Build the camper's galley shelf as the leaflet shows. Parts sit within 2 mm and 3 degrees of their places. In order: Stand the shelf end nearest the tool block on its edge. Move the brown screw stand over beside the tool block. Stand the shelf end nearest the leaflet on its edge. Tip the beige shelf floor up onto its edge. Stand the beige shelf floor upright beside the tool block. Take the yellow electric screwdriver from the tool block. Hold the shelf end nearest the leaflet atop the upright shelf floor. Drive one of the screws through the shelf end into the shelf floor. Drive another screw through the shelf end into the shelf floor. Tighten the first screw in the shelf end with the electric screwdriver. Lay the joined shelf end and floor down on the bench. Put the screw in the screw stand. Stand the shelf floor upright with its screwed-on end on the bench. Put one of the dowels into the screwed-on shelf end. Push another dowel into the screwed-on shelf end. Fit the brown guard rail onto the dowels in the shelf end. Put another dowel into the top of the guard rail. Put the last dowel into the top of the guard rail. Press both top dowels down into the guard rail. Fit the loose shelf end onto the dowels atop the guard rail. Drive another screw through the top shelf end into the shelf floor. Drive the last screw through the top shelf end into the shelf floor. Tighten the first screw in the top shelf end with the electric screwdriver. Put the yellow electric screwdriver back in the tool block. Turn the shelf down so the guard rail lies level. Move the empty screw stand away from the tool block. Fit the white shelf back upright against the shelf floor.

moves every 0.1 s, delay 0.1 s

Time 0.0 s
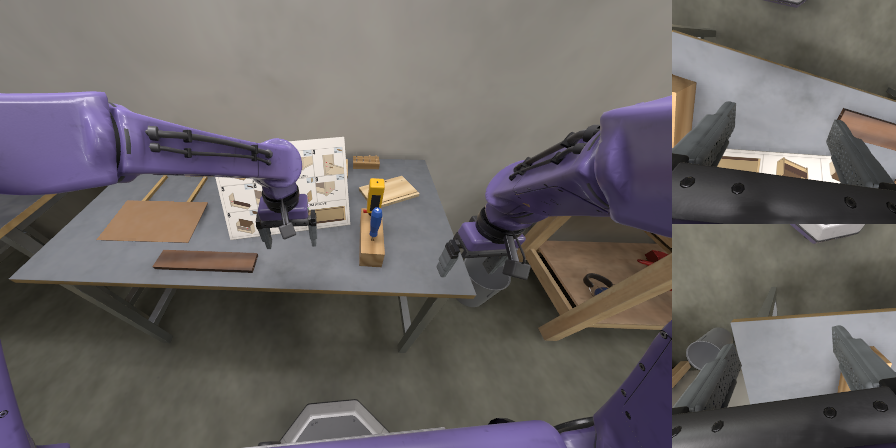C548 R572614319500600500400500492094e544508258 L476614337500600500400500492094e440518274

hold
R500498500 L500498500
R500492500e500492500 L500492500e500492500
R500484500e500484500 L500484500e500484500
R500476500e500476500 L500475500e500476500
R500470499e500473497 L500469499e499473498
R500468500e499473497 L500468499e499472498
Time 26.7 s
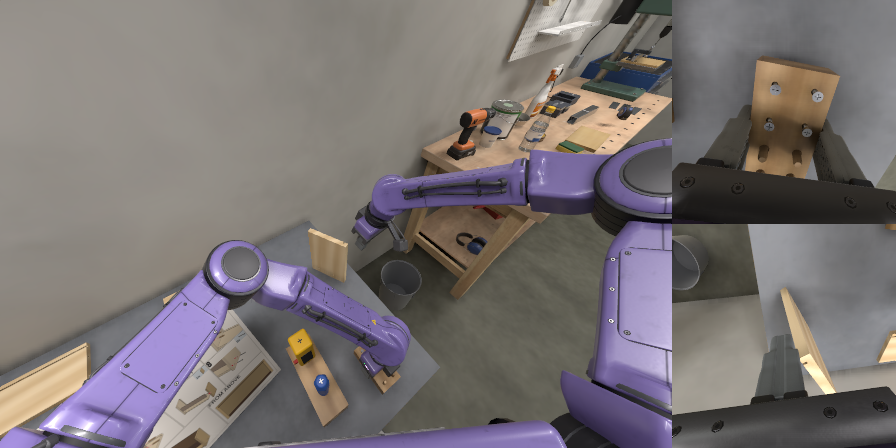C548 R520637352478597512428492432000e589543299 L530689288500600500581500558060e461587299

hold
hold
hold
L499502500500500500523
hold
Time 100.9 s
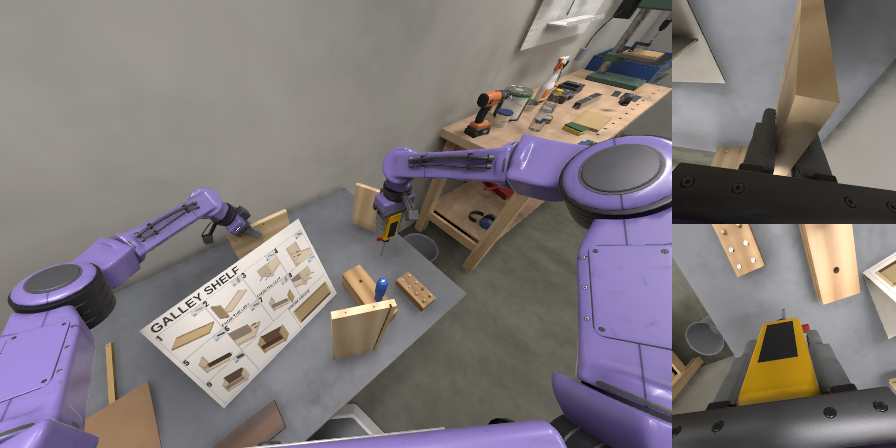C548 R541634365500600500409500458046e583544302 L435660383539588527442501581019e401587289

B476500518
B460499530
R498494492 L497494493 B450498539
B449498539
L498494491 B455498533
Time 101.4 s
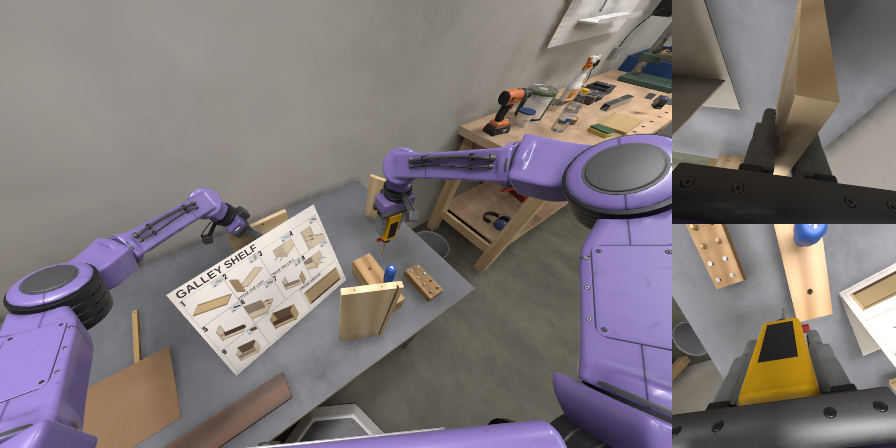C548 R540635364500600499409500458046e584543300 L434661382539588526442501581019e401587290

B467499523
L504504506 B484500511
R504507510 L504506510
hold
hold
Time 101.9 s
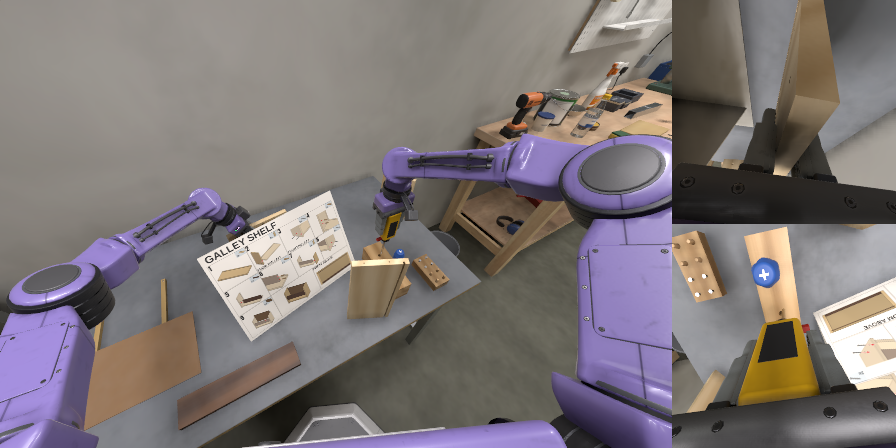C548 R540634365500600500409500458046e582544301 L434661383539588527442501581019e400587288

hold
hold
hold
hold
hold
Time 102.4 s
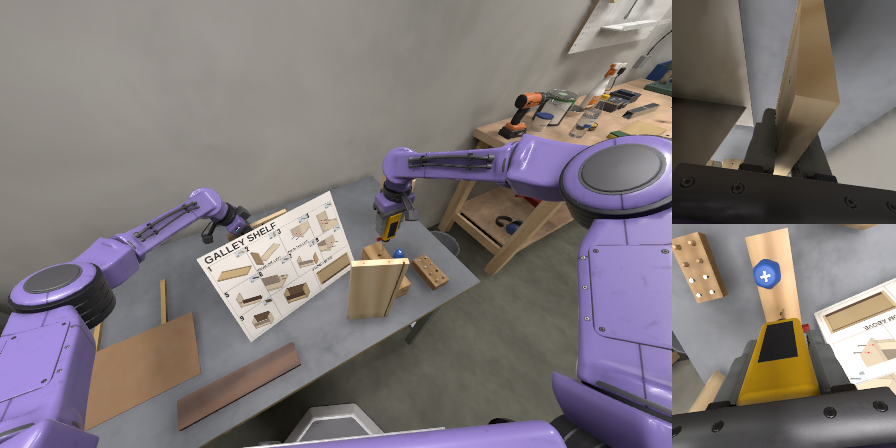C548 R541634366500600500409500458046e582544302 L434660384539588527442500581019e401588290

hold
hold
R500491498500492500500 L501476498506505497500
R500485499500485500500 L502457500511510495500
R501480500500479500500 L502440502515514493500
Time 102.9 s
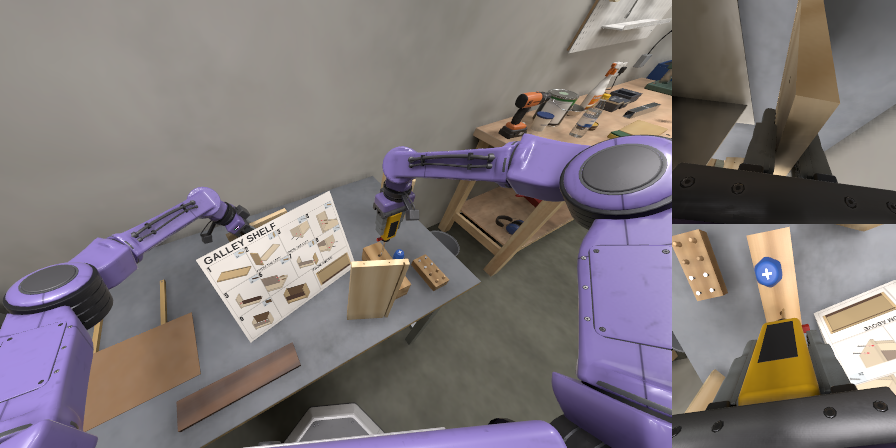C548 R541633366500600500411500454046e583544302 L434657384541587529444499583019e400587289

R501479499500478500500 L503437501516516492500
R504481498500477500500 L503435500517516492500e482492487
R508483498500478500500 L503435500517516492500e485496487
R514489498500478500500 L503436500517515492500
R517494498500478500500 L503436500516516491500
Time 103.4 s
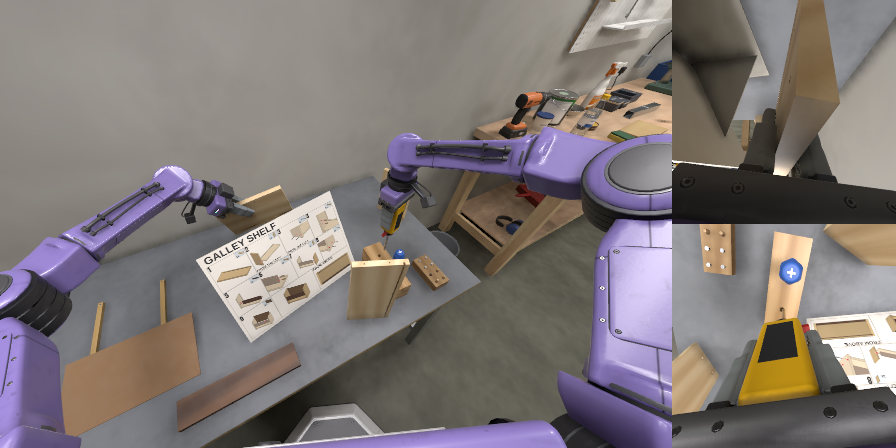C548 R542626365500600500431500428046e586543300 L436630384557573536464483592019e391582282

R519500498500477500500 L503436500516516492500
R519502498500477500500e519510496 L504435500516516492500
R519504498500477500500 L503436499517515492500
R519505498500478500500 L504436498517515491500
R519506498500478500500 L504436496517515491500
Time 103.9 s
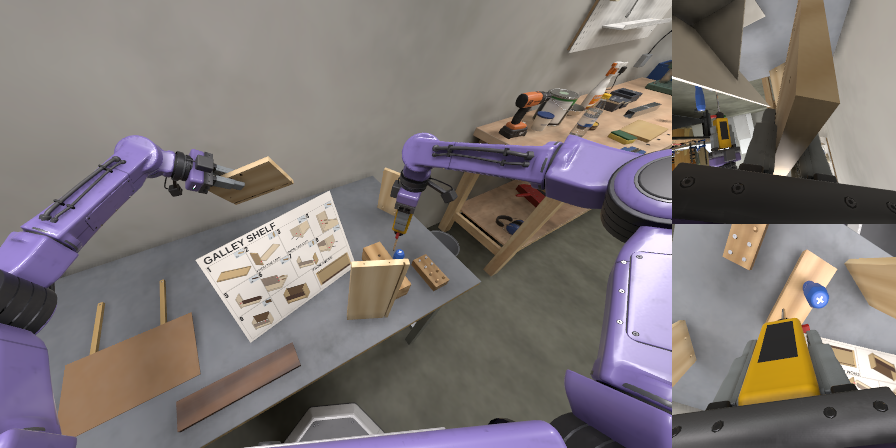C548 R550626365500600500460500408046e594545298 L437603384574556537483463591019e389579280

R518506497500478500500 L508439492516516492500
R518506497500478500500e511505497 L517450481516515492500e498500498
R518506497500477500500e516511495 L527464470516515492500
R518506498501477500500 L534485459516515492500
R518506497501478500500 L536501454516516492500
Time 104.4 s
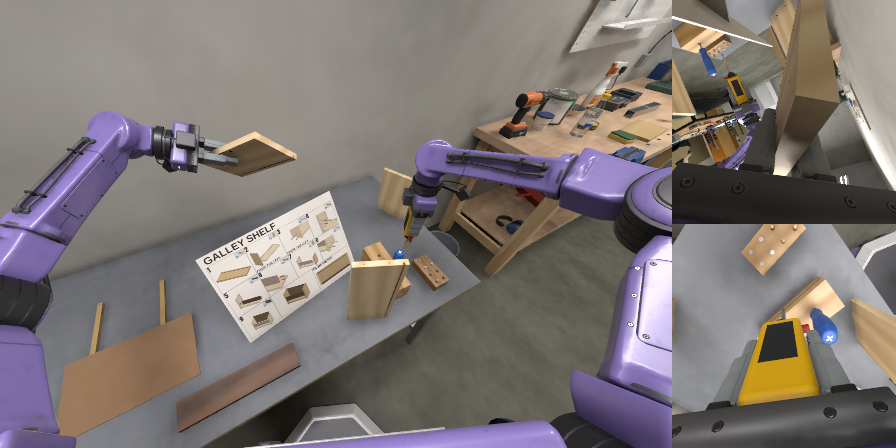C548 R558629364500600499493499400046e600549296 L444581377587539529498443582019e389577280

R518506498500478500500 L538512452516516492500
R518506498500478500500 L538516452516516491500
R517507498500478500500 L538517453516516491500
R518507497500478500500 L538518453516516492500
R518507497500477500500 L538518452516516492500
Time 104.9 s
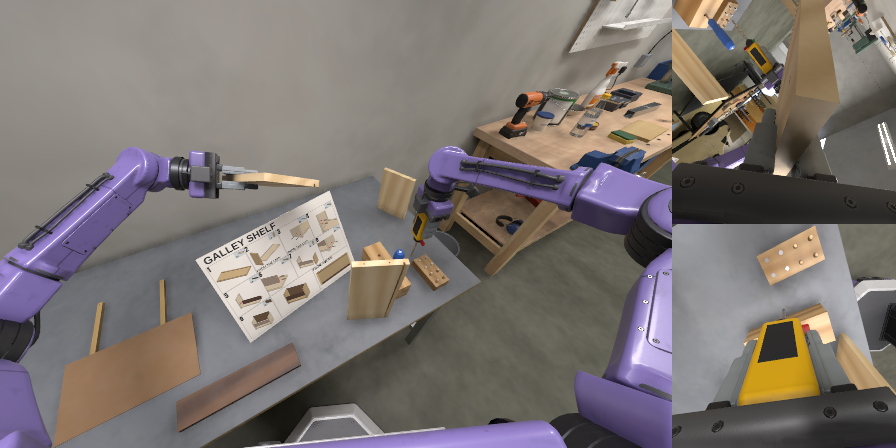C548 R566633363500600500526500403046e606554294 L460586358596522515507424565019e382586271

R518506498500477500500 L539518451516516492500e500525490
R518506498500477500500 L538519451516516492500
R518506498500478500500 L537519451516516492500
R518507498501478500500e512512493 L537519452516516492500
R518507498501478500500e512513493 L537518452516516492500
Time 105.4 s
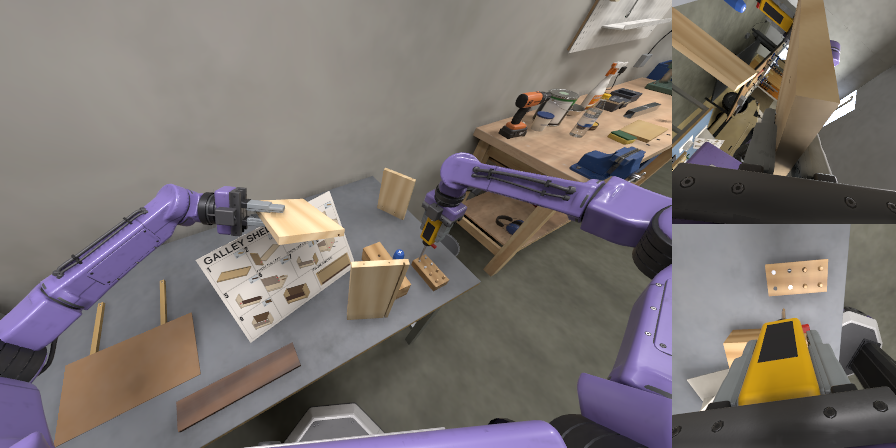C548 R574636363500600500557500418046e611558292 L476594337599510496511410542019e381596266

R518507497500477500500 L537518451516516492500
R517506498500479500500 L536518451516516492500
R512503498500485500500 L536518451516516492500
L535519452516516491500
R501499499 L535519452516516491500
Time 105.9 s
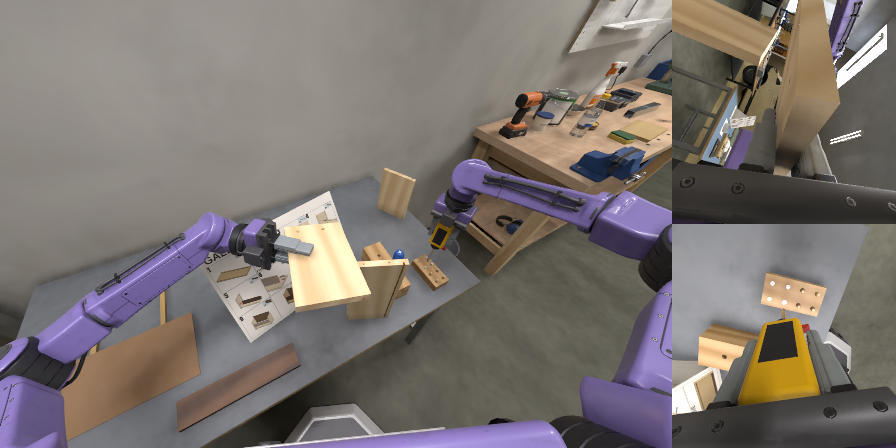C548 R581639362500600500578500438046e615562289 L492602317596502473507402517019e385605266

L532518455515515492500e519524505
L523511468510510495500
hold
L503501495
hold
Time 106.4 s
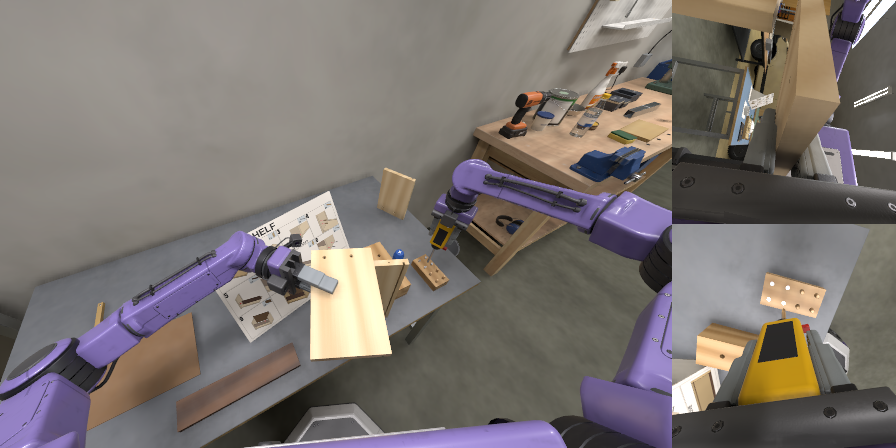C548 R581640362500600500579500439046e615562289 L502608303591500458500400500019e391613268

hold
L499499499500500499500
R500500499
R500507500 L500499499
R500514500500500499500
R500517500
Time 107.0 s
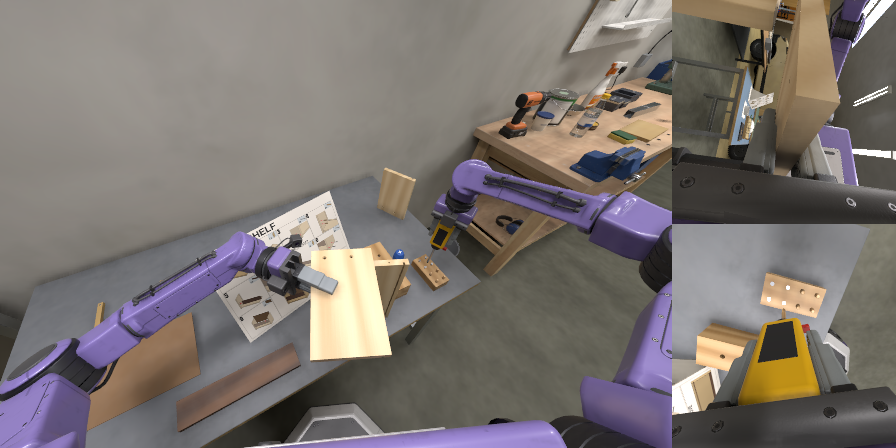C548 R581640362500600500579500438046e615563289 L502608303591500458500400499019e391613268

R501515500
R501512500501500500500
R500509500
R500505500
R500502499
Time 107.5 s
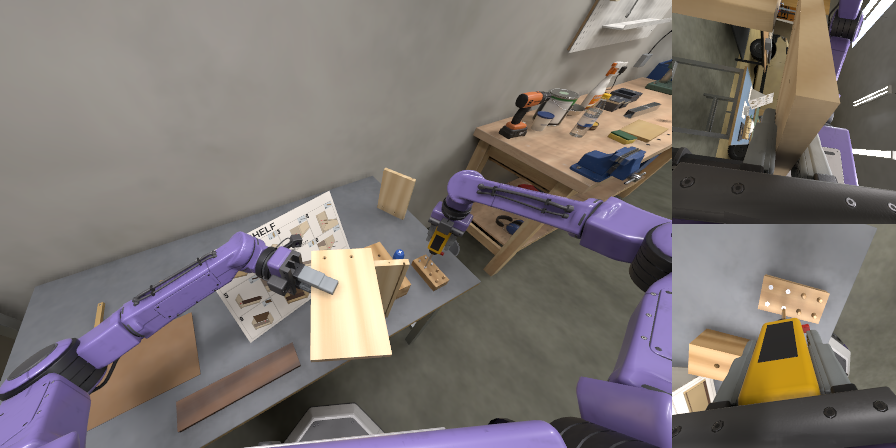C548 R581647362500600500579500439046e614565290 L503608303591500458500400500019e391613268

hold
hold
hold
hold
R500500500
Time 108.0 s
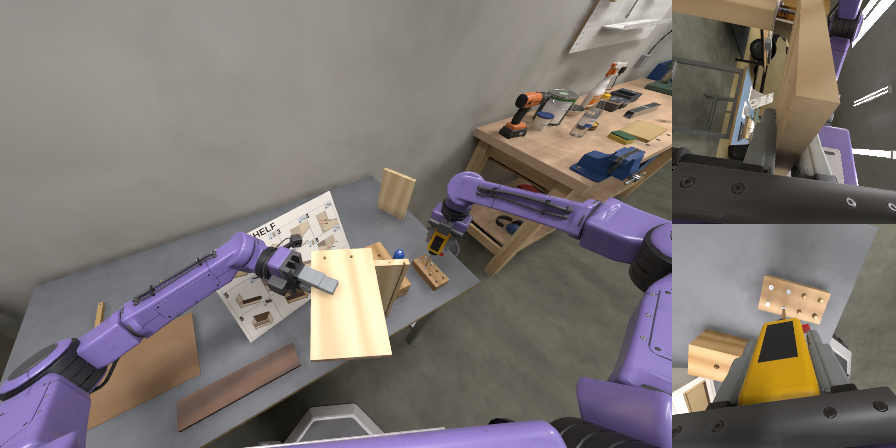C548 R581647362500600501579500438046e615565290 L503608303591500458500400499019e391613268

R499501500
hold
R500501499
R501501499
hold
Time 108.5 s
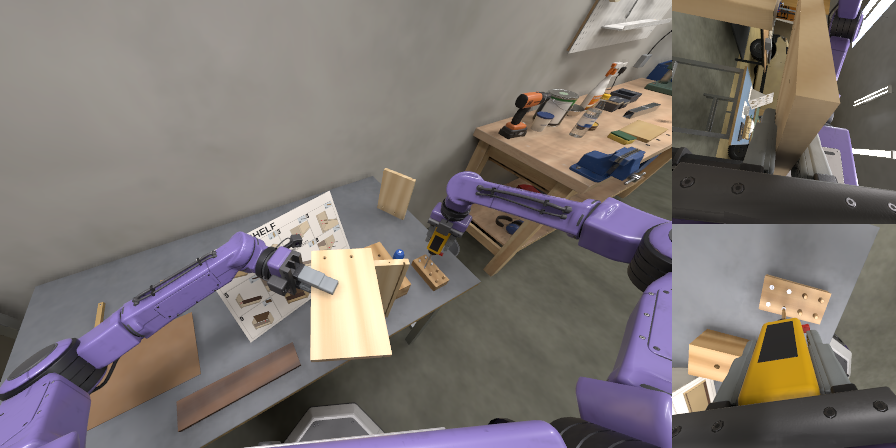C548 R581647363500600501579500439046e615565291 L503608303591500458500400499019e392613268

R501500500
hold
hold
hold
hold
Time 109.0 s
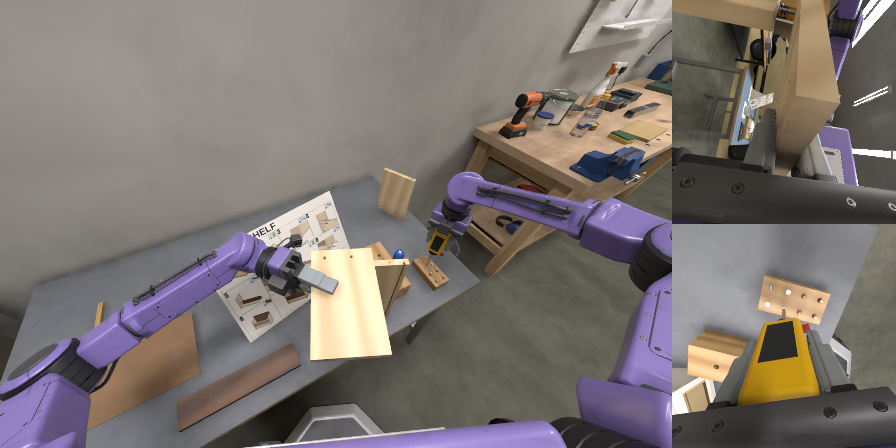C548 R581647362500600501579500439046e615565290 L503608303591500458500400499019e391613268

R500490500 L483490498
R500480500 L466480497
R499465500 L453472496
R498454499e503486493 L449470495
R498444499500499500500e503484492 L448470495
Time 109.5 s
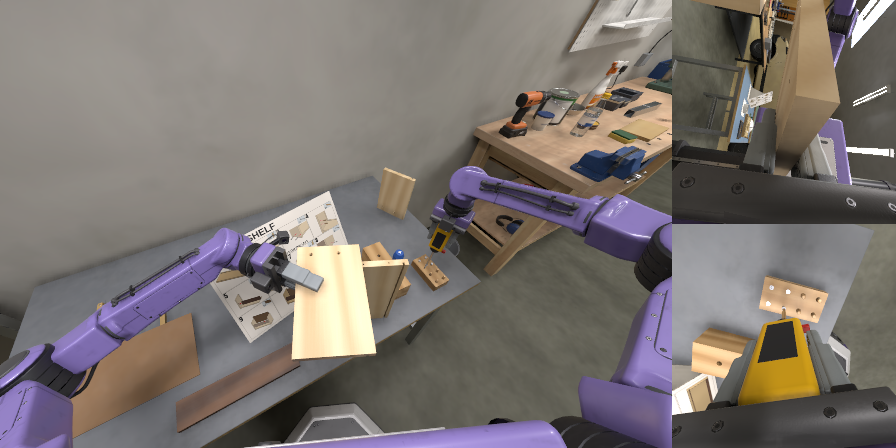C548 R581643362500600500579500439046e615563289 L494603302591500459500400500019e385608263

R499439499500498500500e502483492 L449470495
R497437497 L450470495e477468475
R492437494500498500500 L453471496e481469478
R482440488 L466479496
R472444482500498500500
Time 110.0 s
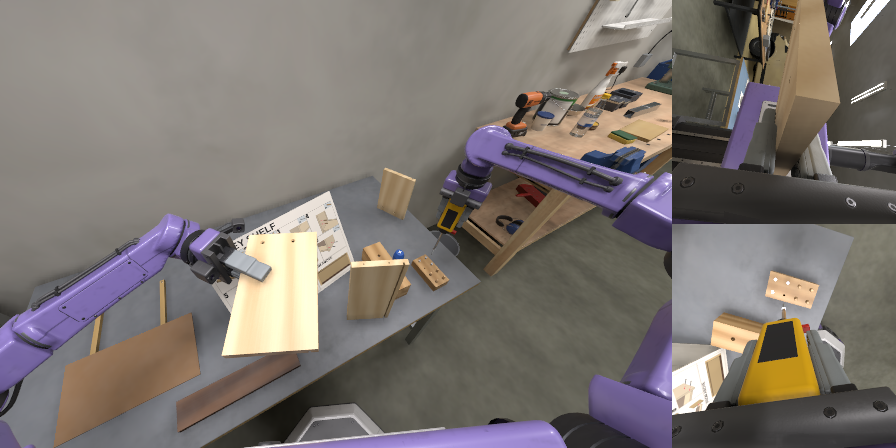C548 R580618362500600501580500440046e616555285 L472590300591500459500400499019e375596253

R464451477500498500500 L494496499
R458458474499498500500 L499499500
R456462472499498500500
R454463471499498500500
R453463470500498500500e485477498
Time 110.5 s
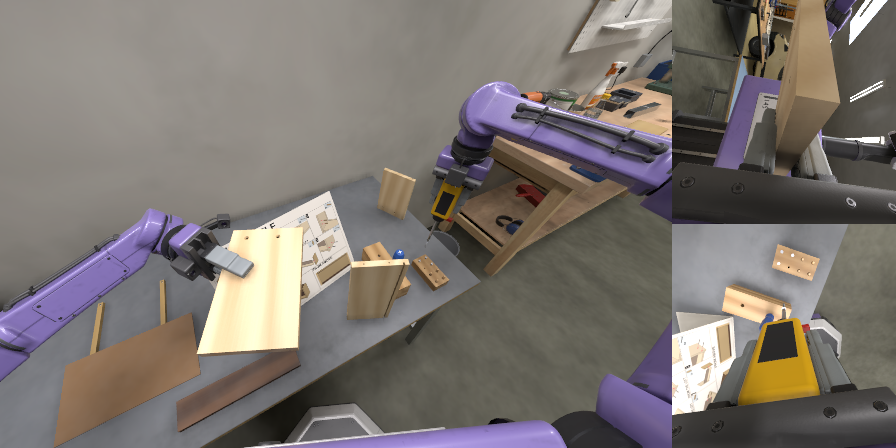C548 R565597353500600501582500442046e613545283 L468588300591500458500400499019e374593251

R453463470500498500500e483477499
R453463470500498500500
R453464470500498500500
R453464470500498500500
R453464470500498500500
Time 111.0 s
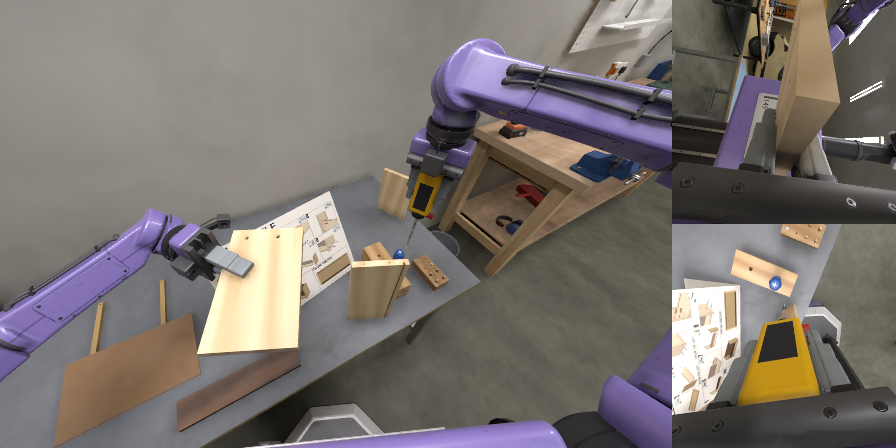C548 R545582340501600501583500445046e606534282 L468588300591500458500400499019e374593251

R453463470499498500500
R453463470499498500500
R454464471500498500500e469478495
R457466473500498500500
R469476480
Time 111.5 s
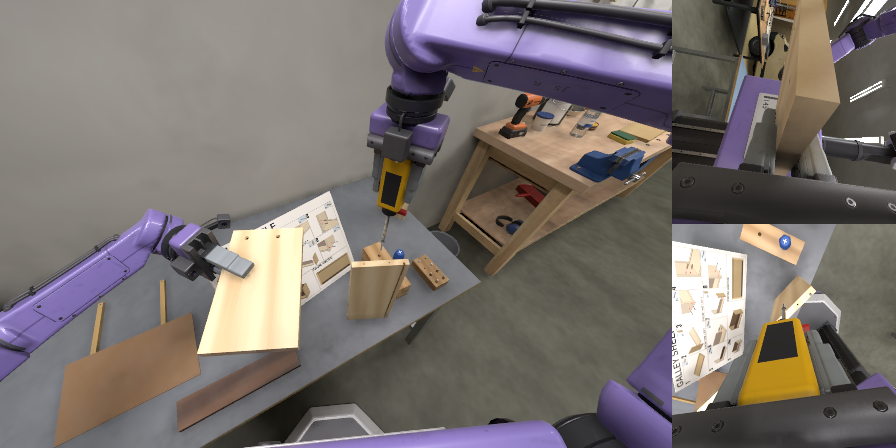C548 R525566328501600501585499447046e593522279 L468588300591500458500400499019e374593251

R484487489500499501500
hold
R501499500
hold
hold
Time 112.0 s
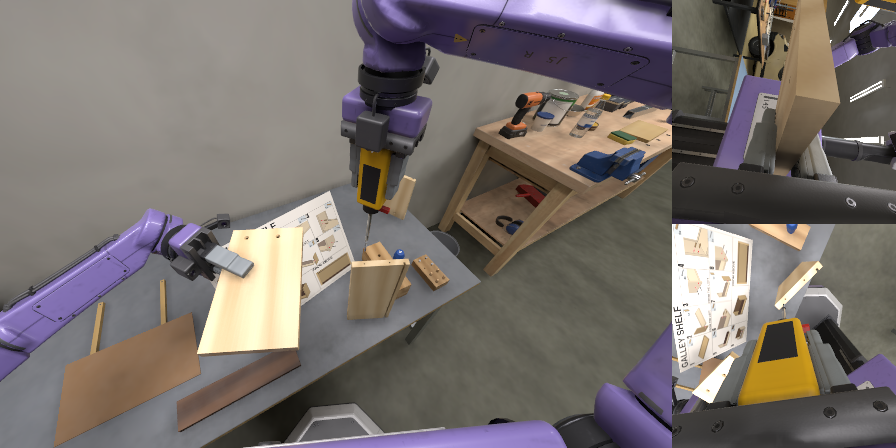C548 R518560323501600501586500449046e588519278 L468588300591500458500400499019e374593251

hold
L499500499
R500498499
hold
hold
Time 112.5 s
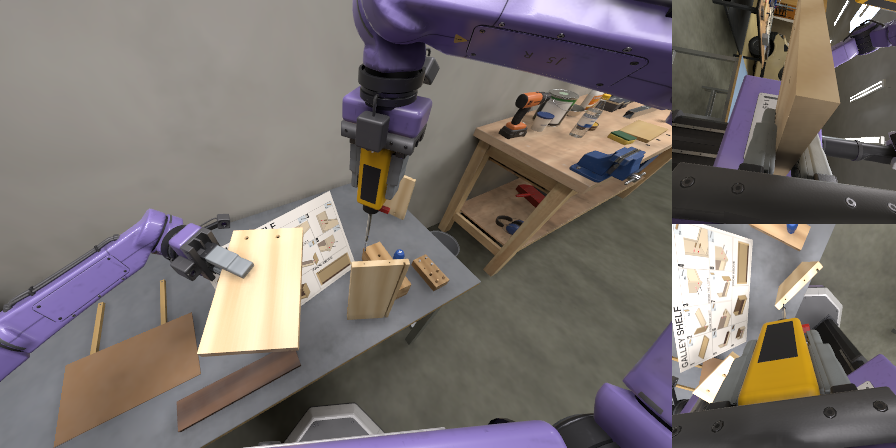C548 R518560323500600501586500449046e588519278 L468588300591500458500400499019e374593251

R500499499
hold
hold
L512504500
L524508501
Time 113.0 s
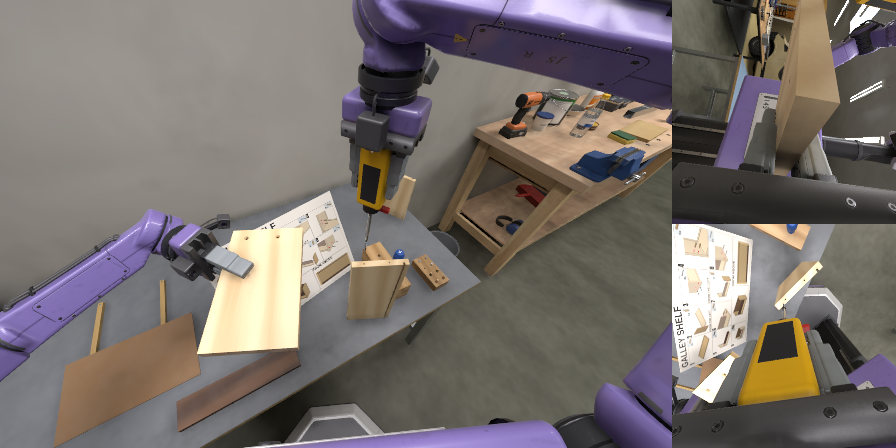C548 R517560323500600501586500449046e588519278 L468588300591500458500400499019e374593251

L534511501
L537512502
L537512502
L536512502
L536512502499500500500
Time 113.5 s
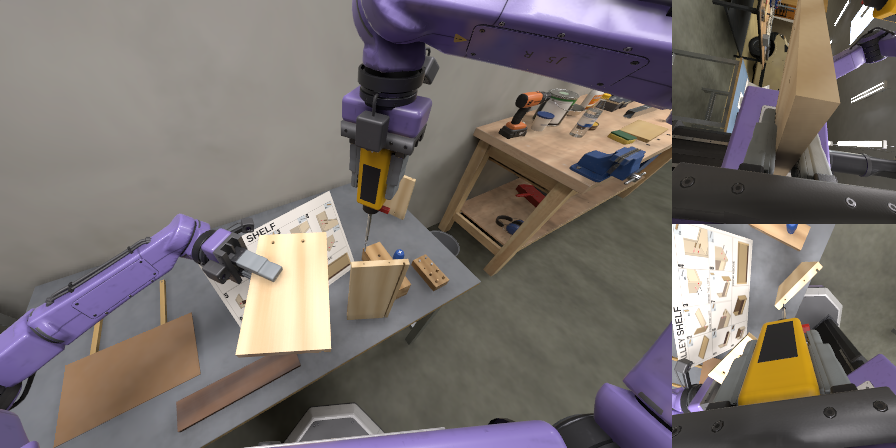C548 R517560323500600501586500449046e587519278 L480593301591500458500400500019e378599258

L536512502
L537513502e520518519
L537512502
L537513501
L536512501
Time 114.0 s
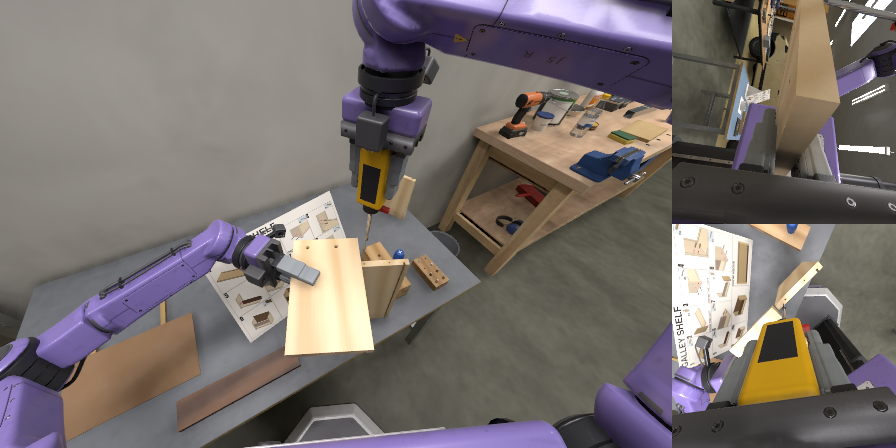C548 R517560323500600501586500449046e587519278 L496598302591500458500400500019e386606267

L536512502
L536512502
L536512502
L536513502
L536513502
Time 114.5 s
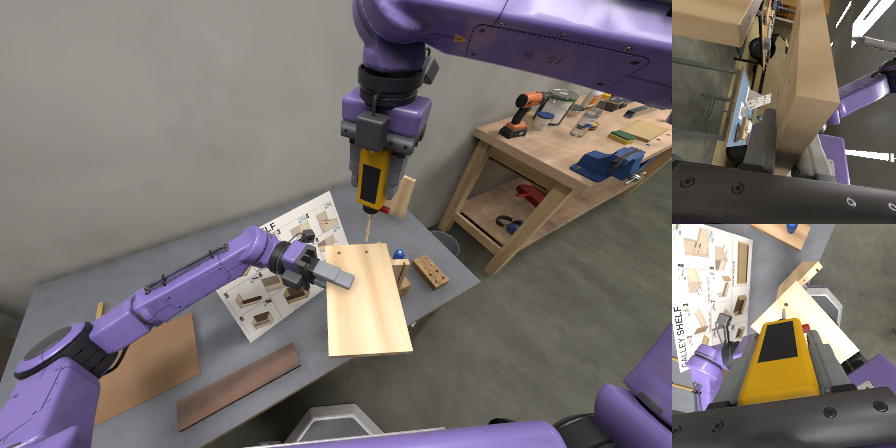C548 R517560323500600501586500449046e587519278 L512604303591500458500400500019e396611275

L533513502
L524513501
L513512500e511509501
L505508499e505507498
Le502505498
